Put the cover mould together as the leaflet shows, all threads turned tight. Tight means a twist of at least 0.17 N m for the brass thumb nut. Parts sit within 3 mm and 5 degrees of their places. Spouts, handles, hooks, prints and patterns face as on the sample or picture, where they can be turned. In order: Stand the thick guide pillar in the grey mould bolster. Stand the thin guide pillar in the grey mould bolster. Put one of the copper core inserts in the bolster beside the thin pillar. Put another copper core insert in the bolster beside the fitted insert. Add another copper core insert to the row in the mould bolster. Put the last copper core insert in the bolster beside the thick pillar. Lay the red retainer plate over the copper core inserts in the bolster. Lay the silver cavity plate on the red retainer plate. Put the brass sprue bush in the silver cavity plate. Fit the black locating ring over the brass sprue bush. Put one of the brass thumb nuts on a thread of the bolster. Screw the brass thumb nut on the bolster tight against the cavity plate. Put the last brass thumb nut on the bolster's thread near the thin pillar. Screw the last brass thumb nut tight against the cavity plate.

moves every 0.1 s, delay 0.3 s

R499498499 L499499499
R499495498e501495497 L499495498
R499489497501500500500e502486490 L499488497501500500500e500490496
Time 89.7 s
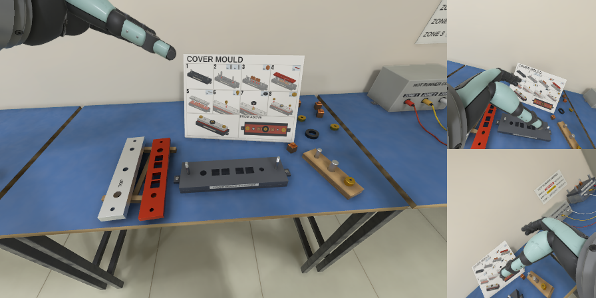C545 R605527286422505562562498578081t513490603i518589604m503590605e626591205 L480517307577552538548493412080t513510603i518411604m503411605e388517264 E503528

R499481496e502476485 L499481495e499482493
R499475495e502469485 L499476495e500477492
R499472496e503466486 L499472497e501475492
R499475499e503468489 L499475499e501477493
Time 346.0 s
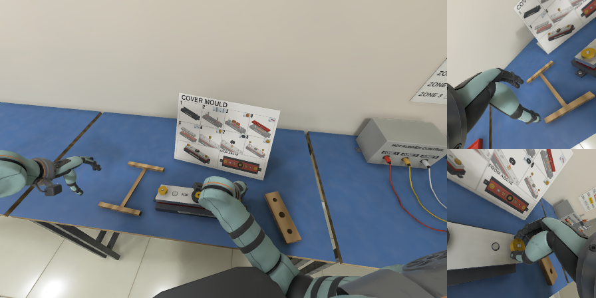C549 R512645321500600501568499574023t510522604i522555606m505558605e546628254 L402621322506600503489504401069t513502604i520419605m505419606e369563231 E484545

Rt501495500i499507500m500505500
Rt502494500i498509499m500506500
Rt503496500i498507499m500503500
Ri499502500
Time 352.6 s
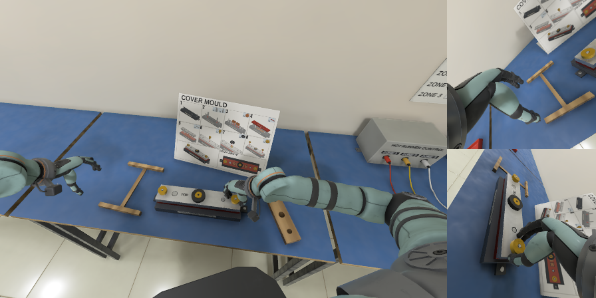C549 R512645322501600500419500558037t512514604i520564605m506564605e602598289 L401621322506600503489504401069t513502604i520419605m505419606e369563231 E484545

hold
hold
Rt500504500i500495500m500495500
hold
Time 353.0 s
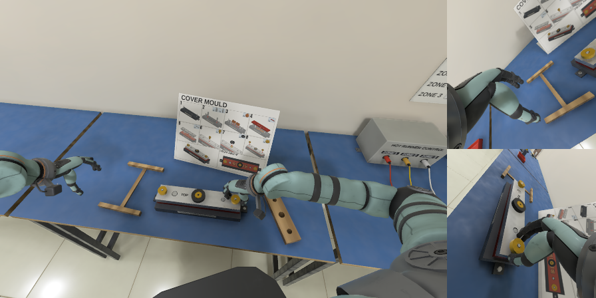C549 R512645321500600500415500552037t512514604i520564605m506564605e603594291 L401621322506600503489504401069t513502604i520419605m505419606e369563231 E484545

Rt500504500m500495500
Rt500504500i500495500m500495500
R500498499500499500500m500495500
Rt500504500i500495500m500500499
R501499499t501505499i500498499m499496498
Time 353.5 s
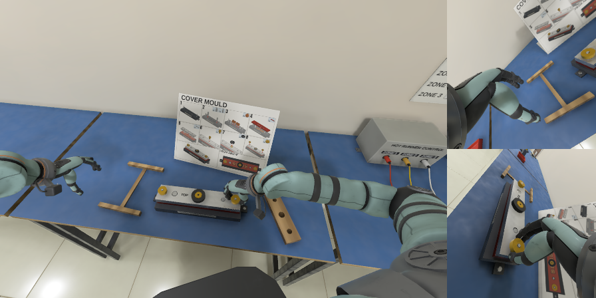C549 R512645321500600500415500553029t513518604i520559605m506560605e603595291 L401621322506600503489504401069t513502604i520419605m505419606e369563231 E484545

Rt502517496i499493498m499491497
Rt502526491i498489496m499486495
Ri498488496
R500498499500504500500t502526491i498487496m500486495
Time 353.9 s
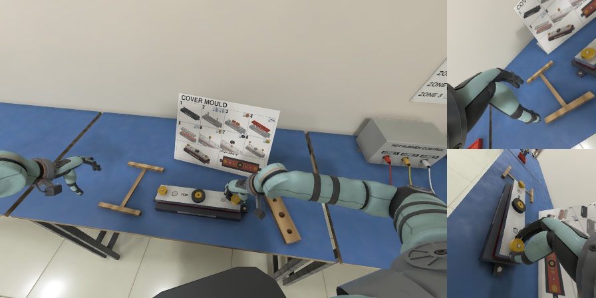C549 R512645321500600500414500552026t513519604i520557605m506559605e603594291 L401621322506600503489504401069t513502604i520419605m505419606e369563231 E484545

R500498499500511500500i498486496
R501498499500515500500t503526490m500485494
R501498499500517500500t504527490
R501499500501516500500t506529488i498486495m499484493
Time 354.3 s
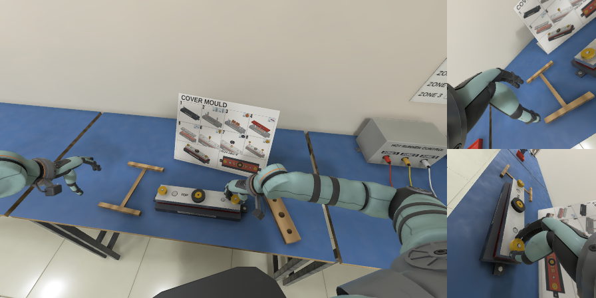C549 R512645321500600500417500556023t512521604i520556605m505557605e603595291 L401621322506600503489504401069t513502604i520419605m505419606e369563231 E484545

R501499500501513500500t507528489
R501498500500511500500t509529488
R501498500500511500500
R502499500500511500500t512529489m499483493
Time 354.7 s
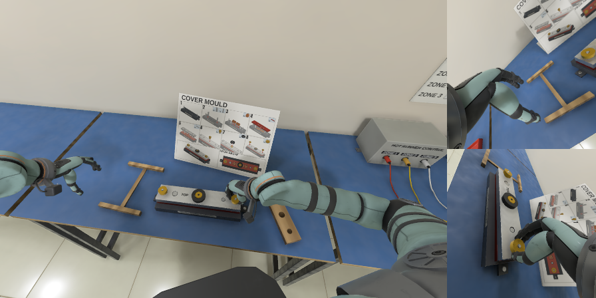C549 R512645321500600500433500574022t508521604i521555605m506557605e601601287 L401621322506600503489504401069t513502604i520419605m505419606e369563231 E484545

R502498501500511500500e493508497
R502498501501512500500
R502499500501512500500t515529489
R502498500500512499500
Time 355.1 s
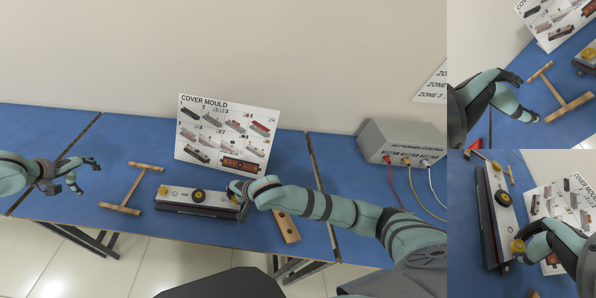C549 R512645321500600500445500584021t506522603i522554605m507558605e598606284 L401621322506600503489504401069t513502604i520419605m505419606e369563231 E484545

R502498501500512499500t517529488i496488496m497482492
R502499501500509500500
R502498500500505500500t519530487
hold
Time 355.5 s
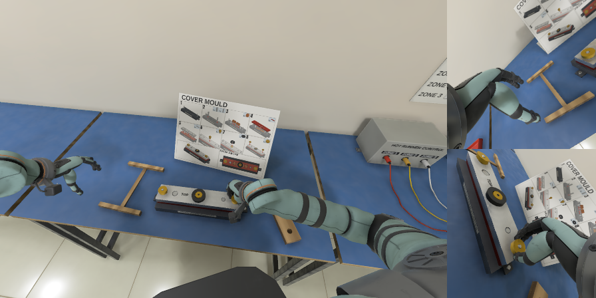C549 R512645321500600500460500592021t504522603i522554604m508558606e594610282 L401621322506600503489504401069t513502604i520419605m505419606e369563231 E484545

Rt520530487i496486495
hold
Rt511516496i498493498m499491497
Rt499500500i501500500m501500500
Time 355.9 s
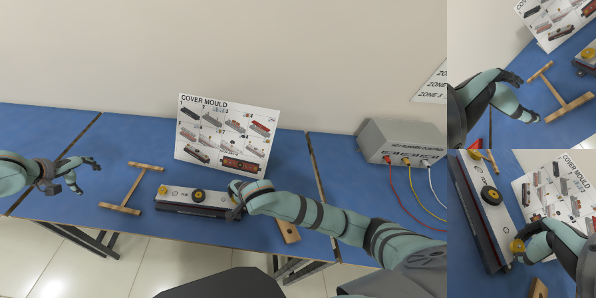C549 R512645321500600500465500594022t505522603i521555605m507558605e592612281 L401621322506600503489504401069t513502604i520419605m505419606e369563231 E484545

Rt499499500i501500500m500501500
Rt500499500i500501500m500502500
Rt501499500i500502500m499502500
R501499499t501498500i500503500m500503500
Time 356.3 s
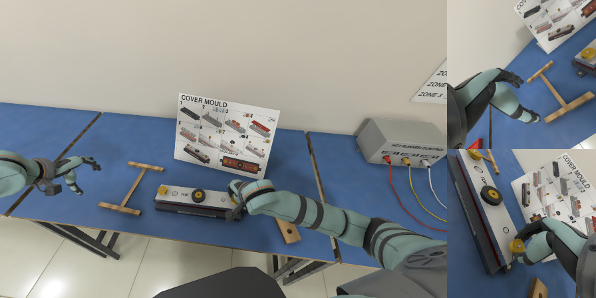C549 R512645322500600500465500594024t505520604i521556605m507558606e592612281 L401621322506600503489504401069t513502604i520419605m505419606e369563231 E484545

Rt504492500i500509500m500507500
Rt506493501i499508500m499505500
Rt506495501
Rt504499500
hold
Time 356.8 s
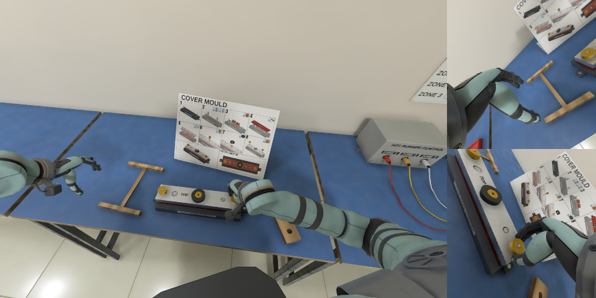C549 R512645322500600500466500594035t507515604i521562605m507564606e592612281 L401620322506600503489504401069t513502604i520419605m505419606e369563231 E484545

hold
R501496499t501500500
R501491499
R501483499
R500474499e497496509
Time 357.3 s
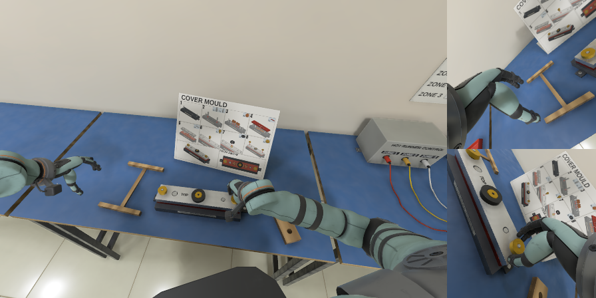C549 R512645322500600500466500594040t512513604i520566605m506566606e592612280 L401621322506600503489504401069t513502604i520419605m505419606e369563231 E484545

R500466500
R501460499
R501459499
R500463499
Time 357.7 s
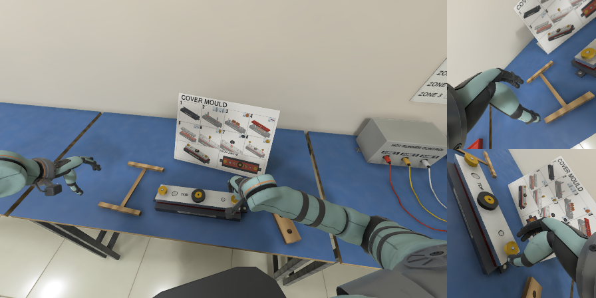C549 R512638322500600500466500594040t512512604i520566605m506566606e591611283 L401621322506600503489504401069t513502604i520419605m505419606e369563231 E484545

R500471499
R501480499
R501488499
hold
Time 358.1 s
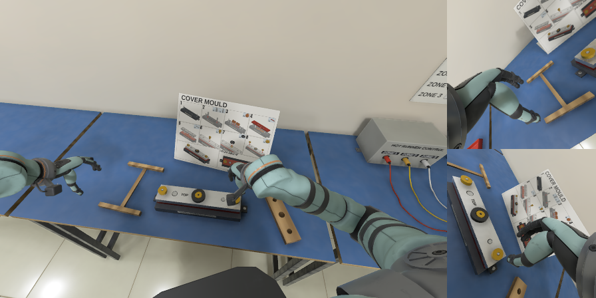C549 R512621321500600500466500594040t512512604i520566605m506566606e586610288 L401621322506600503489504401069t513502604i520419605m505419606e369563231 E484545

hold
hold
hold
hold
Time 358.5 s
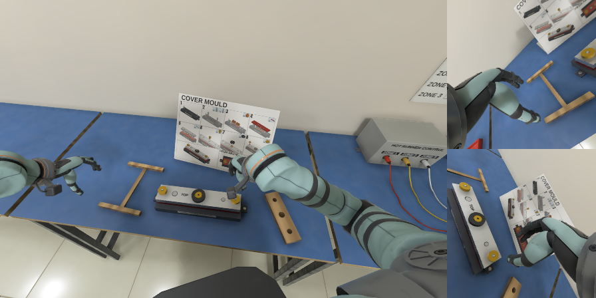C549 R512616321500600500466500594041t512512604i520566605m506566606e584609291 L401621322506600503489504401069t513502604i520419605m505419606e369563231 E484545

hold
hold
hold
hold
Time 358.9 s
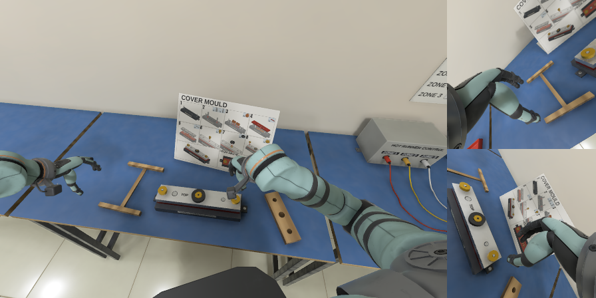C549 R512616321500600500466500594041t512512604i520566605m506566606e584609291 L401621322506600503489504401069t513502604i520419605m505419606e369563231 E484545

hold
hold
hold
hold
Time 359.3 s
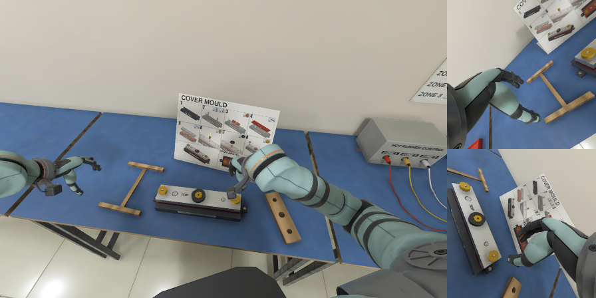C549 R512616321500600500466500594041t512512604i520566605m506566606e584609291 L401621322506600503489504401069t513502604i520419605m505419606e369563231 E484545

done
